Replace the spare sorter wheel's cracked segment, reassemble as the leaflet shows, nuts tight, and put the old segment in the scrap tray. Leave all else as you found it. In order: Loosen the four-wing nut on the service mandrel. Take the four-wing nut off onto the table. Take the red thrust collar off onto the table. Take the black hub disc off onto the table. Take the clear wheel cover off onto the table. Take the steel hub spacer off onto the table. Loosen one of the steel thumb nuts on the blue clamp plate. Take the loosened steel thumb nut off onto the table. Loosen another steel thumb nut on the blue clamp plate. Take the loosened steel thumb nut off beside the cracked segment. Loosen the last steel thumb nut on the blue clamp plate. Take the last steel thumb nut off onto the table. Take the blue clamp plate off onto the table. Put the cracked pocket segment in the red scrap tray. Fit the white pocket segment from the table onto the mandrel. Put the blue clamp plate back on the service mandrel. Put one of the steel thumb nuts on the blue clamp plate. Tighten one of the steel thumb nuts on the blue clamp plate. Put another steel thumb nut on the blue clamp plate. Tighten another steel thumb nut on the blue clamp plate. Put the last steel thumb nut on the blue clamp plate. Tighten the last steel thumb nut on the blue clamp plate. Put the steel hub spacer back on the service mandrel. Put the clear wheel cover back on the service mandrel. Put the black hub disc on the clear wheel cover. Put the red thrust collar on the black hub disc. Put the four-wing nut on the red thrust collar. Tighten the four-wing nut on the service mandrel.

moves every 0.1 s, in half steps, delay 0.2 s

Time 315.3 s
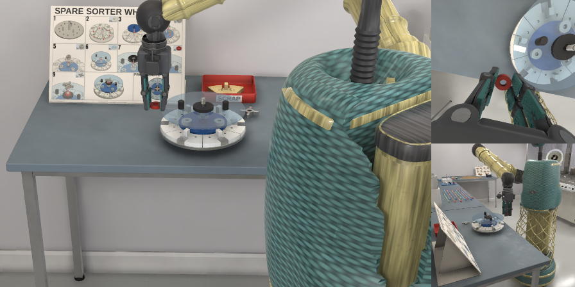C528 R464699680499600501600501496028e573600691

R591500568500478498500e597516522
R587500565500478500500e591516518
R576502557500480500500e579518513
R551512540500486498500e551518510
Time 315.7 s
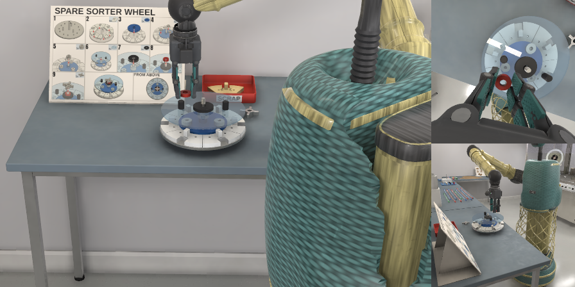C528 R483698695500600500599500513028e595602696

R526524520500490498500
R507524507
R500516500
hold
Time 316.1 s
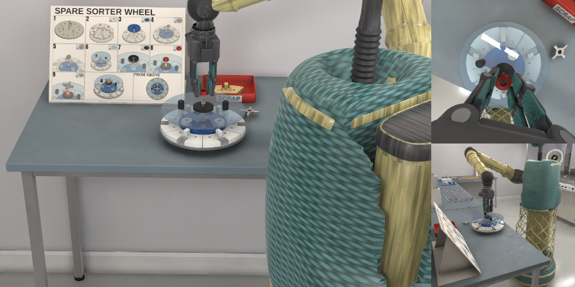C528 R493701702500600500597500523028e607606699

R500502498
hold
hold
R498498498
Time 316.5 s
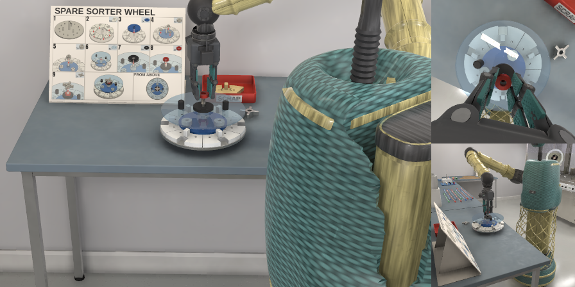C528 R493703702500600500597500522028e606607699

hold
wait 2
R500508500
R500516500
R500524500
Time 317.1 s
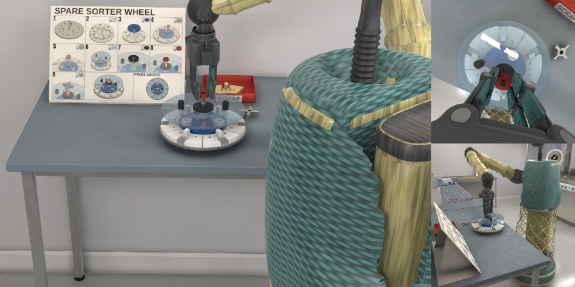C528 R493703702500600500597500522028e606607699

R500528500
R500526498
R500522498
R500512500
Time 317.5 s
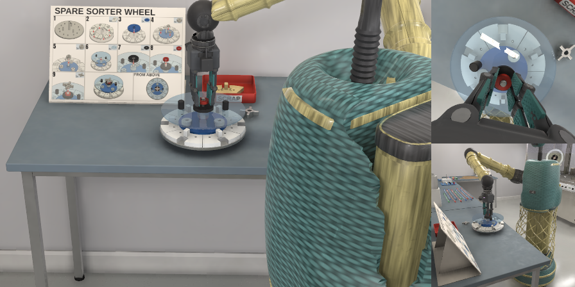C528 R493708702500600500597500522028e605609700

hold
hold
R500504500500500500518
hold
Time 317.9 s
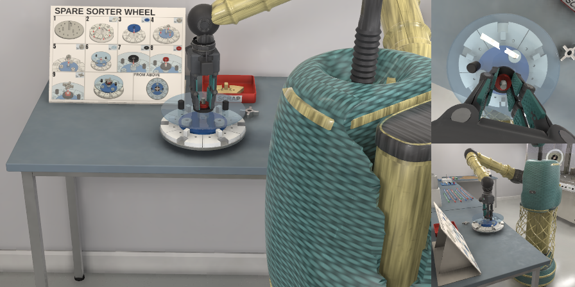C528 R493710702500600500597500523028e605609700

hold
R498502500
hold
hold
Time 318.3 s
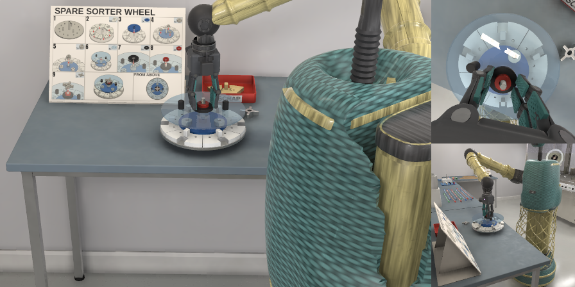C528 R493710702500600500597500523046e605609700

R498486500500498500500e502502500
R498470500e508494497
R504448504500494500500e515484493
R513436511500490500521e525482492
R533452533500490500500e545494496
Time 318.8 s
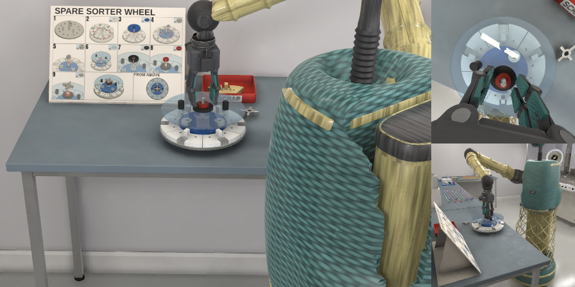C528 R493706702500600500597500524047e606609700

R556480555500488498500e558510501
R568496570500488498500e566520503
R572498572500488500500e570524504
R574498572500486500500
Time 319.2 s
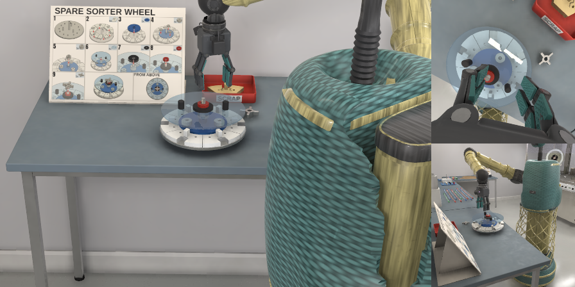C528 R502698711500600500595500532068e615608699

R572500572500486500500
R572512570500486498500
R567526566500486498500e550534502
R550554548502486500500
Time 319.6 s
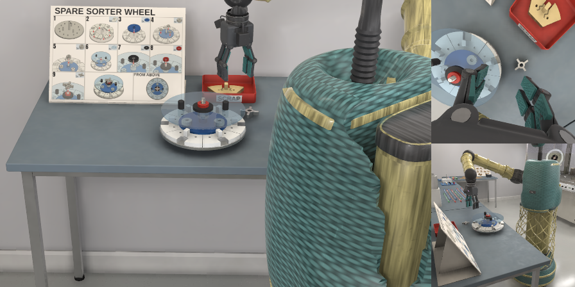C528 R517698727499600500591501542067e629613699

R532580531502484500500
R513594513500486498500
R502594502500488498500e487538515
R498572498502492500500e491532511
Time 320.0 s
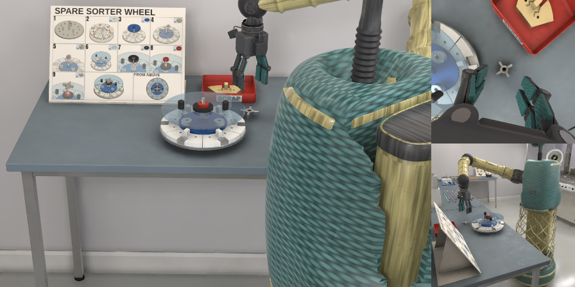C528 R527711736500600500586501552068e637620700

R500548498e493520507
R500526498e498510504
R498514498
hold
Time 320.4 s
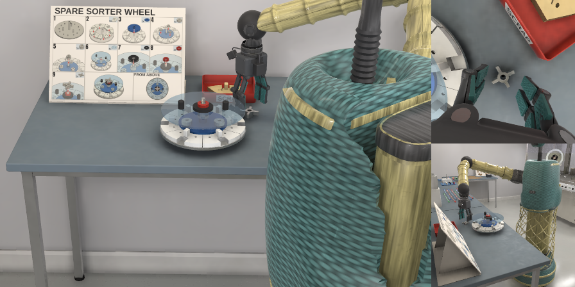C528 R527726737500600500583500556068e635626703

R498500500500498500500
hold
hold
R500498498
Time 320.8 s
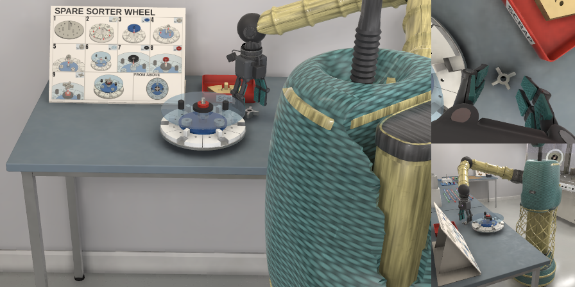C528 R527727737500600500583500556068e634627703

hold
hold
hold
R502514500
R502526500
